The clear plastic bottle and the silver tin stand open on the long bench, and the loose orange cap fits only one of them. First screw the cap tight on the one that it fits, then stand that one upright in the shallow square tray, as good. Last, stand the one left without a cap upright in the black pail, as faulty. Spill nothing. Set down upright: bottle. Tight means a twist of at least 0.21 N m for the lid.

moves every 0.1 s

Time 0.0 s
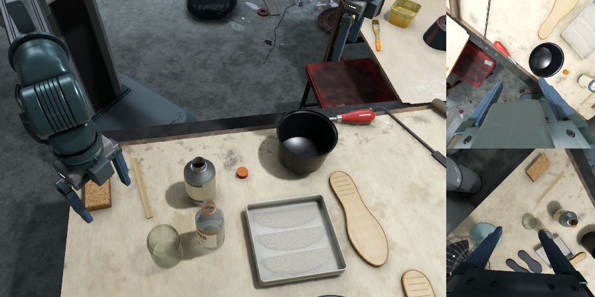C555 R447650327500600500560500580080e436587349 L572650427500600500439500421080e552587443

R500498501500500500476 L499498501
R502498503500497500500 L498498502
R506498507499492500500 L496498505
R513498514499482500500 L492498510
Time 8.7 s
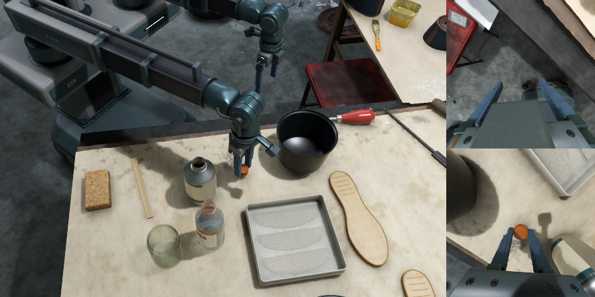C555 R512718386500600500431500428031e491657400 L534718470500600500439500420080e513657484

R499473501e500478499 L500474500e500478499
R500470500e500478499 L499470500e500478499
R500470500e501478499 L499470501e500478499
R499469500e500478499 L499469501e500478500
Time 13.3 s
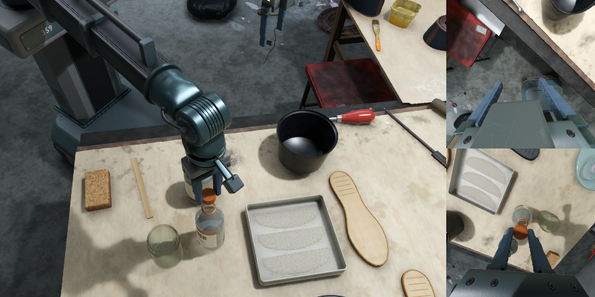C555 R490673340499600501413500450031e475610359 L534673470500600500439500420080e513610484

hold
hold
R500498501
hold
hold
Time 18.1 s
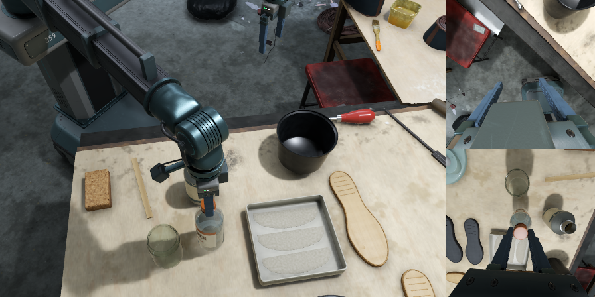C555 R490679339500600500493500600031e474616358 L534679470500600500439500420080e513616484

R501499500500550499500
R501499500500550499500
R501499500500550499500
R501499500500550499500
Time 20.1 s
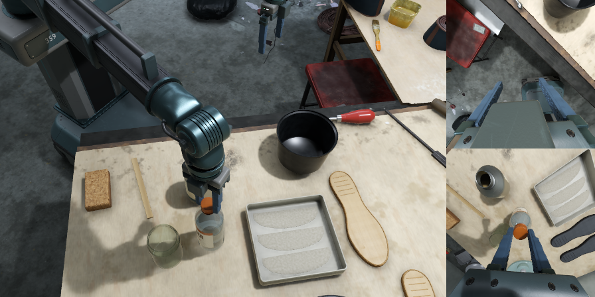C555 R490679339500600499586500449031e474617358 L534680470500600500439500420080e513617484

hold
hold
R500501500500507500500
R500501500500516500500
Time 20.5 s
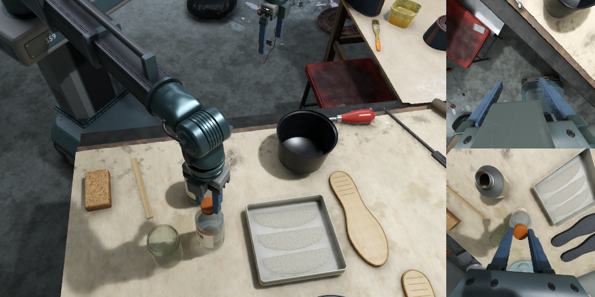C555 R490679339500600499584500446031e475617358 L534680470500600500439500420080e513617484

R500501500500520500500
R500501500500522500500
R500501500500522500500
R500501501500521500500
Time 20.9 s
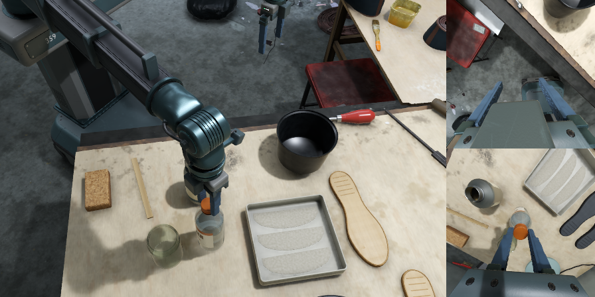C555 R490679339499600499563500423031e475617358 L534680470500600500439500420080e513617484

R500500501500519500500
R500500501500518499500
R500500500500515499500
R501500500501512500500
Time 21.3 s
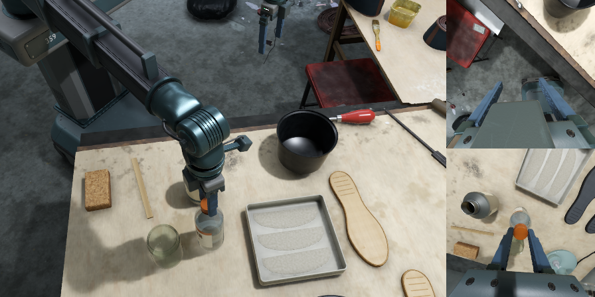C555 R490680339500600499544499410031e474617358 L534680470500600500439500420080e513617484

R501500500501510500500
R501500500500508500500
R500500499500505500500
hold
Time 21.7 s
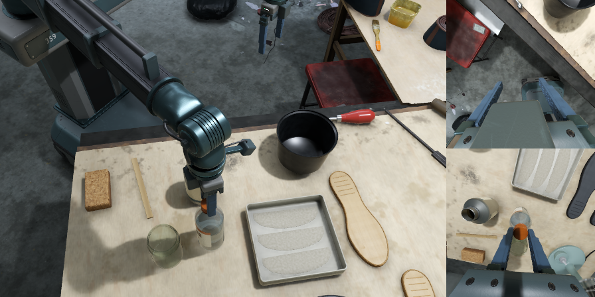C555 R490680339499600499533500405031e475617358 L534680470500600500439500420080e513617484

R500500499500502500500
hold
hold
R500500499500502499500
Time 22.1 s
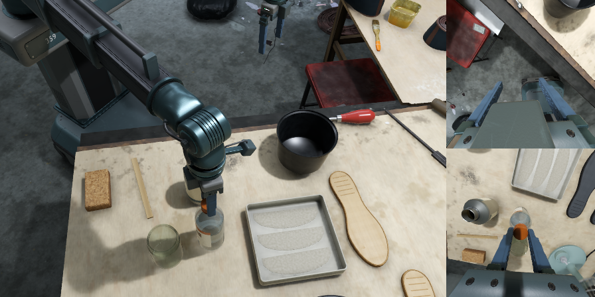C555 R490680339499600499532500405031e475617358 L534680470500600500439500420080e513617484

hold
R500500499500502500500
hold
hold
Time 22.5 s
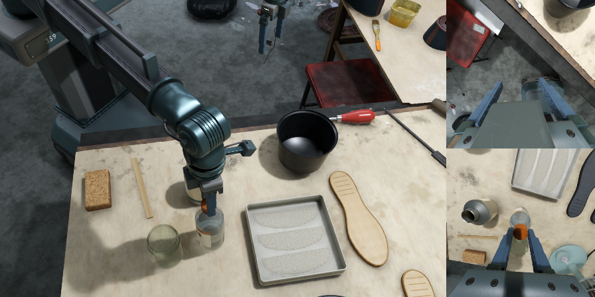C555 R490680339499600499530500405031e475617358 L534680470500600500439500420080e513617484

hold
L500500499
R500501499
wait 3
R500501499500506500500
R500501499500511500500
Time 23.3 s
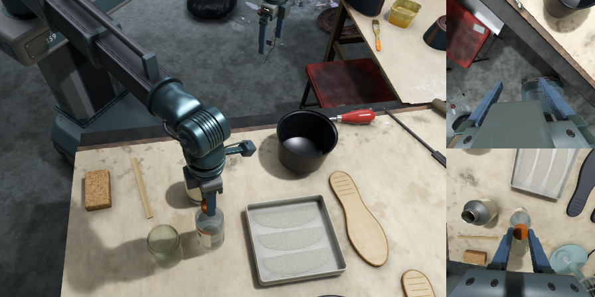C555 R490680339499600499527499404031e475617358 L534680470500600500439500420080e513617484

R500501499500513500500
R500501499500514500500
R500501499500512499500 L500500500
R500501499500509499500
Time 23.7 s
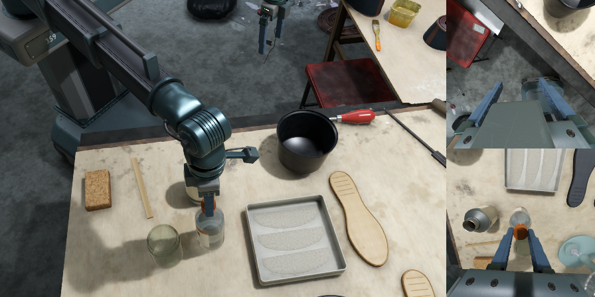C555 R490680339499600499510499400031e475617358 L534680470500600500439500420080e513617484

R500500499500506500500
R500500499500505500500
R500500499500504500500
R500500499500503500500
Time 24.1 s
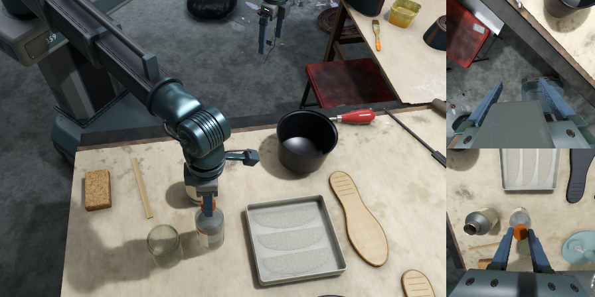C555 R490680339499600499504499400031e475617358 L534680470500600500439500420080e513617484

hold
hold
R500498499 L501497499
R500491499e499491499 L501491499e500491500
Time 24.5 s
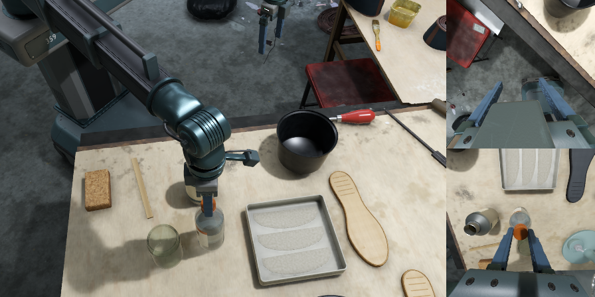C555 R490680339499600499502499400031e475617358 L534680470500600500439500420080e513617484

R500482500e500483499 L500482500e500483500
R499474501e500478500 L498474501e500478500
R499472501e500477499 L498473501e500477500
R499475501e500478499 L499476500e500478500
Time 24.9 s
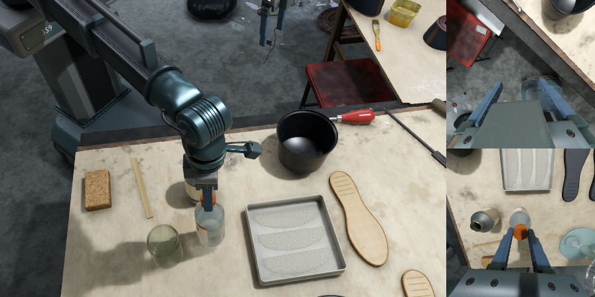C555 R490672339499600499502499400031e475609358 L534671470500600500439500420080e513609484

R499482501e500485499 L500484500e501485500
hold
hold
L499500501
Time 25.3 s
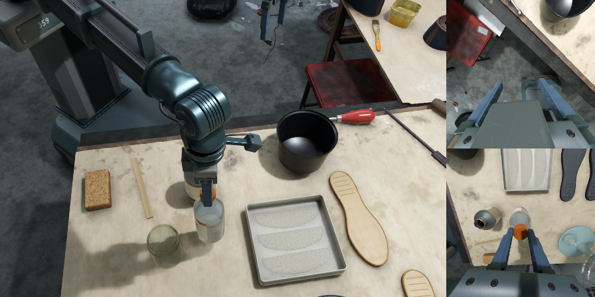C555 R490668339499600499502499400031e475605358 L534668470500600500439500420080e513605484

hold
R503498501501500499500
R509498501
R519498500
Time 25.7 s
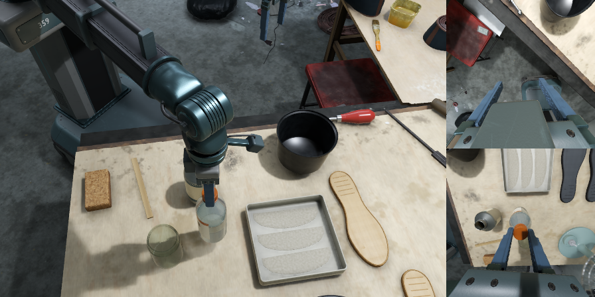C555 R492668339500600500502500400031e476605358 L534668470500600500439500420080e513605484

R529497500
R538497499
R543497500500499499500
R546497500
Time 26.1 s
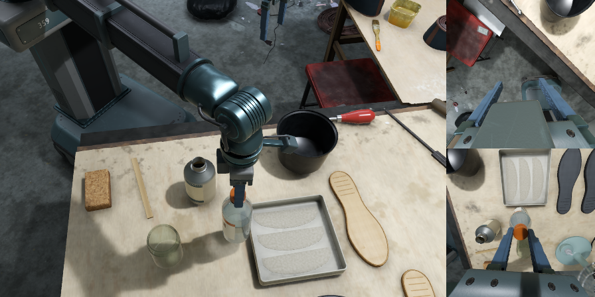C555 R508668338500600500502500400031e491605356 L534668470500600500439500420080e513605484

R546497500
R546497499
R545497500
R541497500
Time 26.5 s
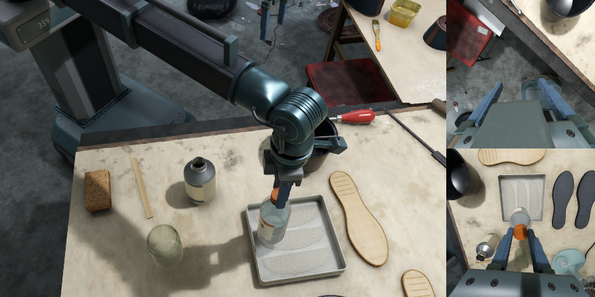C555 R528668337500600500503500400031e510605354 L534668470500600500439500420080e513605484

R536497500
R526497500
R516497500
R507497501
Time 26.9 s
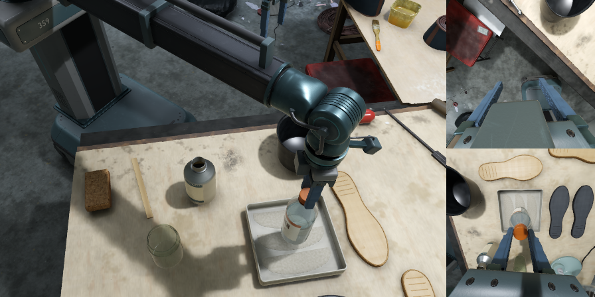C555 R540668337500600500503500400031e521605353 L534668470500600500439500420080e513605484

hold
hold
R499497500
hold
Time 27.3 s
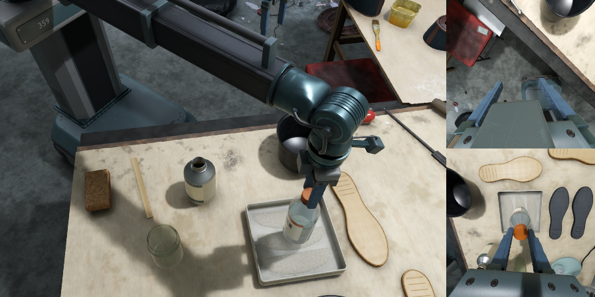C555 R541668337500600500503500400031e522605353 L534668470500600500439500420080e513605484

R499501500e501504499 L500502501e501504500
R499509500e501512499 L500510501e501512500
R499517500e501519499 L499518500e501519499
R499521501e501522499 L499522500e500522499
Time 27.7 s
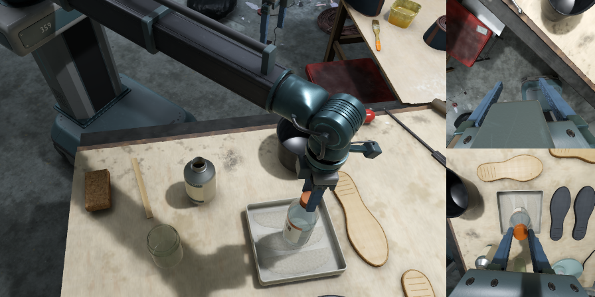C555 R541672337500600500503500400031e522609353 L534672470500600500439500420080e513609484

R499518501e501522499 L499520500e501522500
R500512501e502515499 L499513501e501515500
hold
R499498500
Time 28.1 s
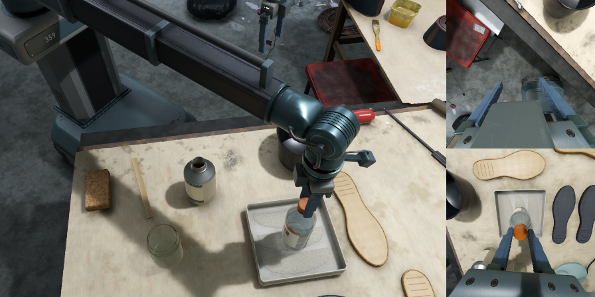C555 R541679337501600500503500400031e522616353 L534679470500600500439500420080e513616484

hold
L500499500
hold
hold
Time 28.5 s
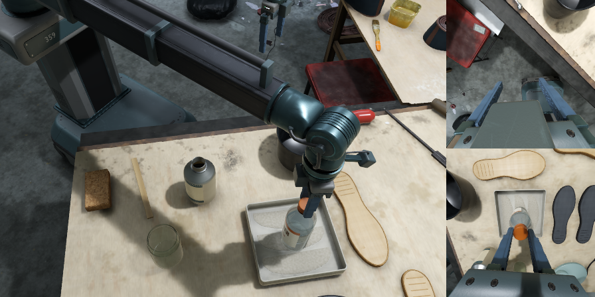C555 R541679337500600500503500400031e522616353 L534678470500600500439500420080e513616484

hold
hold
hold
R499498500500500500530
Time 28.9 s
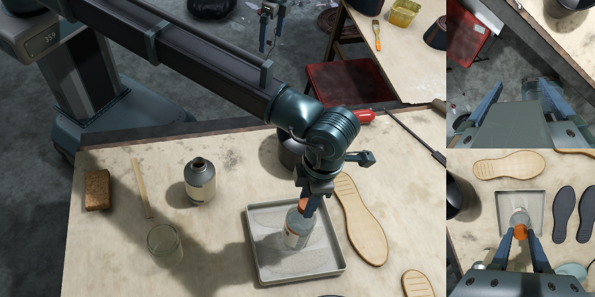C555 R541679337501600500503500400031e522616353 L534678470500600500439500420080e513616484

hold
hold
hold
hold
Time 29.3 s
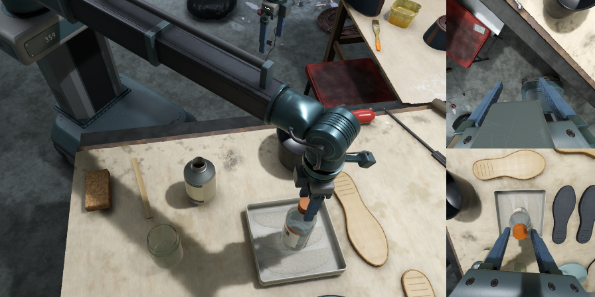C555 R541679337500600500503500400052e522616353 L534679470500600500439500420080e513616484

hold
hold
R494498500
R487498500500500501500
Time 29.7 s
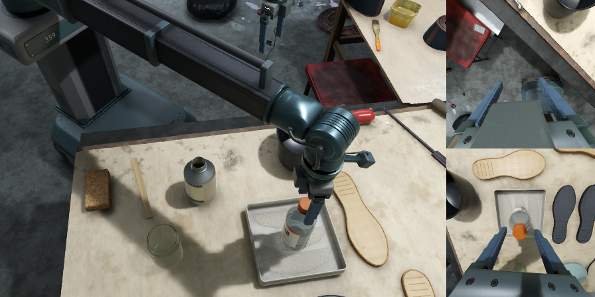C555 R540679337500600500503500400061e521616353 L534679470500600500439500420080e513616484

R475498501500501501500
R465498504500502500500
R457498513
R454498521
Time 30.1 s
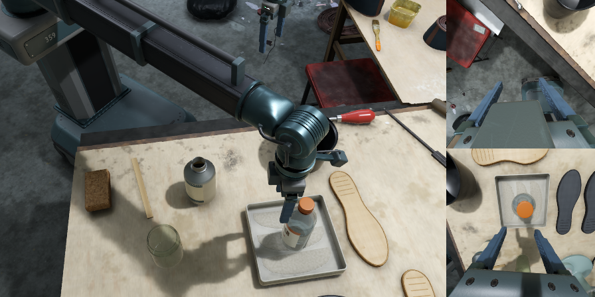C555 R526679339500600500501500400061e508616356 L534679470500600500439500420080e513616484

R455498527
R457498531
R458498533
R458498533
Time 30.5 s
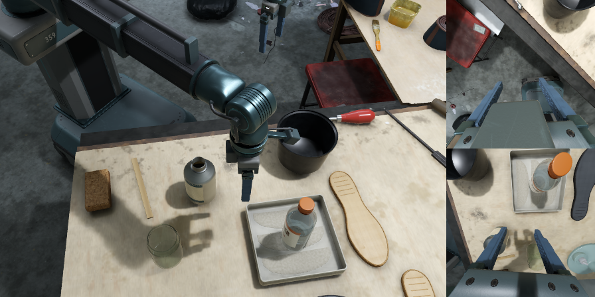C555 R510679351500600500501500400061e489616370 L534679470500600500439500420080e513616484

R458498533500499500500
R459498533
R463498530500499501500
R469498525
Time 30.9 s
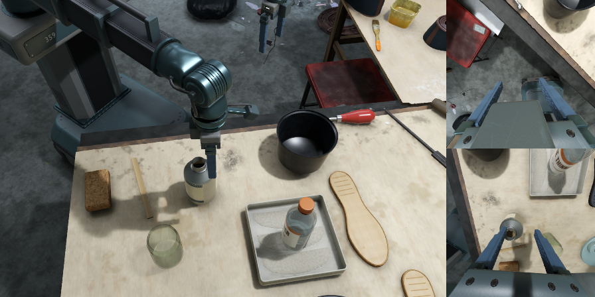C555 R490679367500600500502500400061e472616384 L534678470500600500439500420080e513616484

R478498518500499500500
R487498511
R494498505
hold
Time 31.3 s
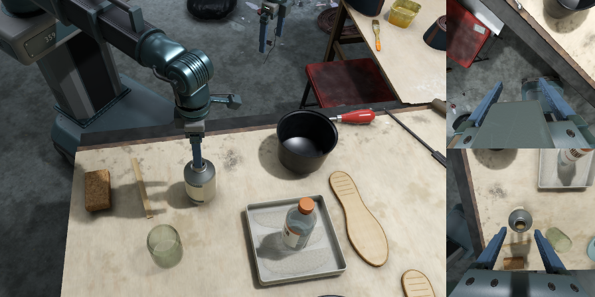C555 R484679372500600500503500400061e466616389 L534679470500600500439500420080e513616484

hold
R499499501
R499504501e500505500 L499504500e500505500
R500512500e501513500 L499512500e500513500
R500519500e501519499 L500519500e500519500
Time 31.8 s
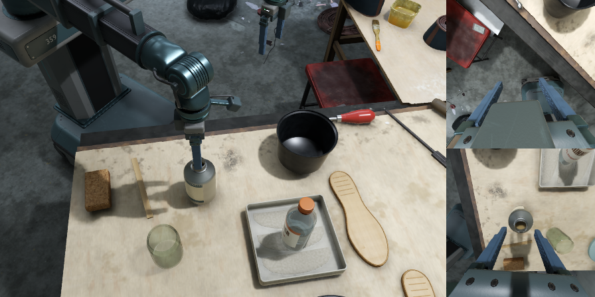C555 R484681372500600500503500400061e466618389 L534681470500600500439500420080e513618484

R499522500e500522500 L500522501e500522500
R499521501e500522500 L499521501e500522500
R499515501e500516500 L499515501e500516500
hold
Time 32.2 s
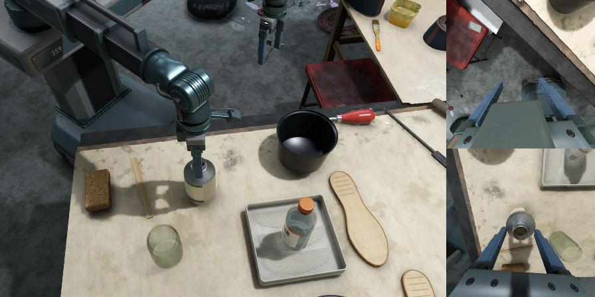C555 R484690372500600500503500400061e466627389 L534690470500600500439500420080e513627484

hold
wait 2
R500499500
hold
R499499500
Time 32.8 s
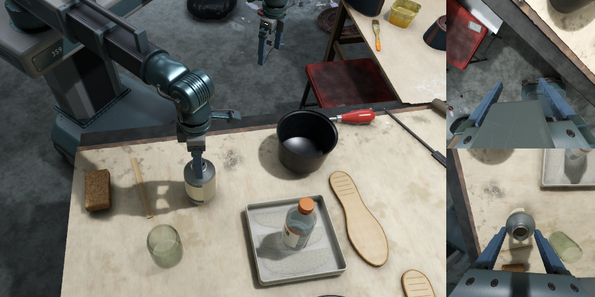C555 R484690372500600500503500400061e466627389 L534690470500600500439500420080e513627484

R498499500500500500460
R498499500500500500460
R499499500500500500460
hold
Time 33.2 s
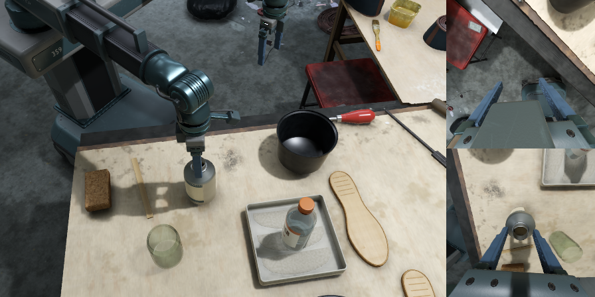C555 R483690372500600500503500400047e465627389 L534690470500600500439500420080e513627484

R499499500500500500460
R499499500500500500460
hold
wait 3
R500497501 L499497500
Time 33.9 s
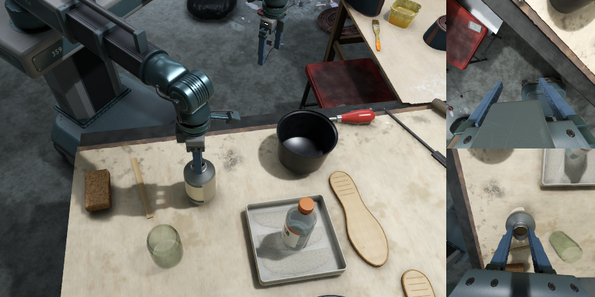C555 R483690372500600500503500400033e465627389 L534690470500600500439500420080e513627484

R500492501e500494501 L499492500e500494500
R499485501e500486500 L500485501e500486500
R499477500e500481500 L500477501e501481500
R499470500e500478500 L499472501e500478500
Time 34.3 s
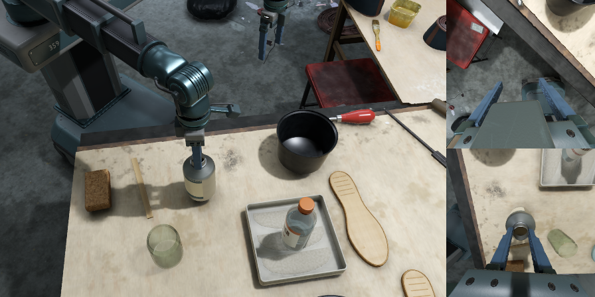C555 R483684372500600500503500400033e465622389 L534684470500600500439500420080e513622484

R499469500e500478500 L499470500e500478500
R499469501e500478500 L499470500e500478499
R500469501e500478500 L500470500e500478500
R500469501e501478500 L500470501e500478500
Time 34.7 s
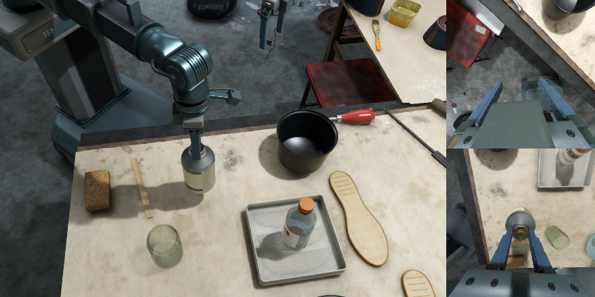C555 R483674372500600500503500400033e465612389 L534674470500600500439500420080e513612484

R500468501e500478500 L499470501e500478500
R499468501e500478500 L499470501e500478500
R499469500e500478500 L499470500e500478500
R499471500e500478500 L499473500e500478500
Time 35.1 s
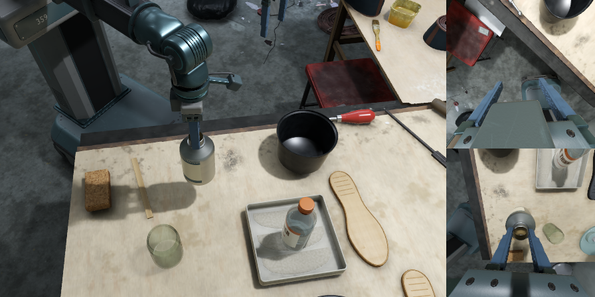C555 R483664372499600500503500400033e465602389 L534664470500600500439500420080e513602484

R499476500e500479500 L499478501e500479500
R499485501 L500486501
hold
hold
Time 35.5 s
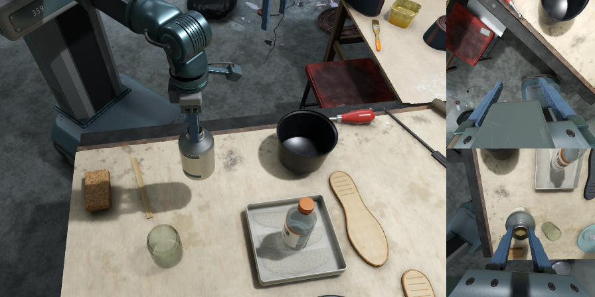C555 R483659372500600500503500400033e465596389 L535659470500600500439500420080e513596484

hold
hold
R504498502
R510498505499500499500
R519498509
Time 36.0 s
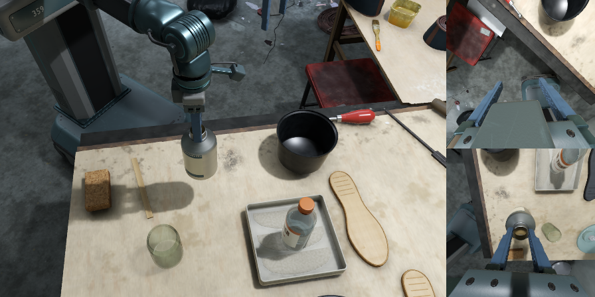C555 R485659373500600500503500400033e467596390 L534659470500600500439500420080e513596484

R526498513500499500500 L499499501
R533498516
R538498518500499500500
R540498519500499499500
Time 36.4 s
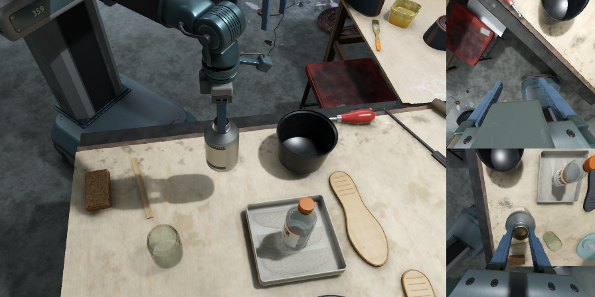C555 R500659379500600500504500400033e480596395 L534659470500600500439500420080e513596484

R540498519500499499500
R539498518
R539498518
R539498519
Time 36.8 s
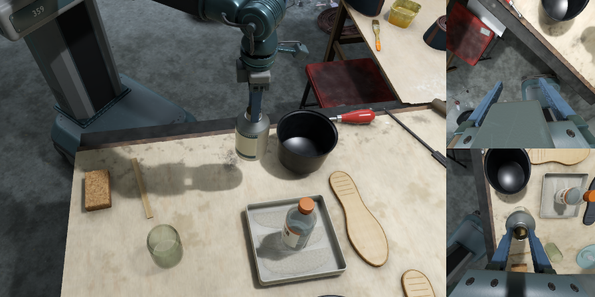C555 R518659387500600500505500400033e496596400 L534659470500600500439500420080e513596484

R539497519
R539497518
R540497518
R540497518500501500500 L499499500
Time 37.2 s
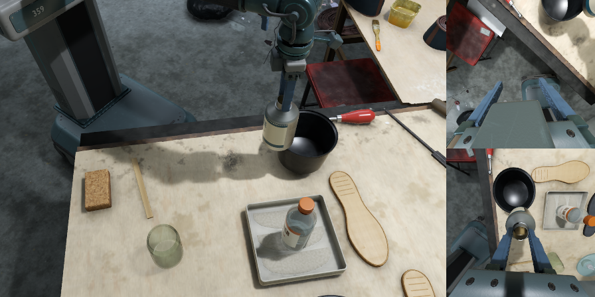C555 R535659394500600500505500400033e513596406 L534659470500600500439500420080e513596484

R538497518
R534497517500501500500
R529497514
R521497510500501499500
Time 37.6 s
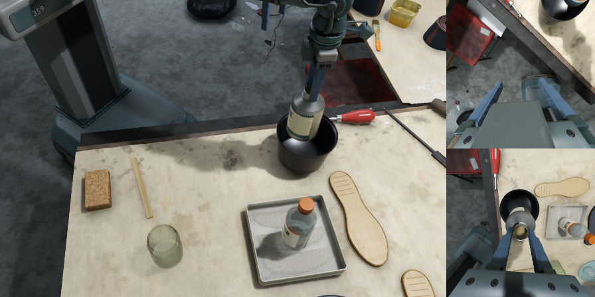C555 R551659401500600500504500400033e528596411 L534659470500600500439500420080e513596484

R512497506
R504497503
hold
R499497500
